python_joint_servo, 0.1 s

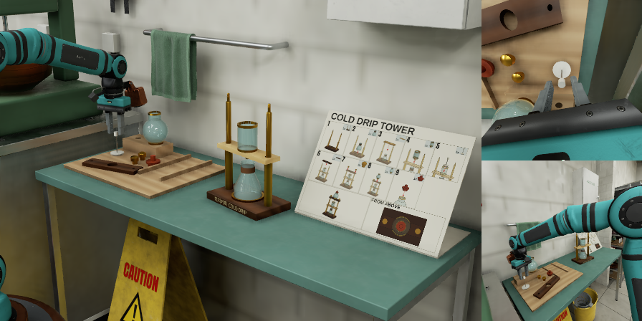R joints -27 7 101 0 72 0, 645 294 878, 0 0 -100, -45 89 0, 34. Camera -262 -1679 1466, 56 77 -31, 81 -59 0
arm.servo_j([-0.467, 0.116, 1.758, -0.003, 1.263, -0.001])
arm.gripper.move(0.034)

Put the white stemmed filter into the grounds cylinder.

arm.servo_j([-0.467, 0.117, 1.756, -0.003, 1.266, -0.001])
arm.gripper.move(0.000)
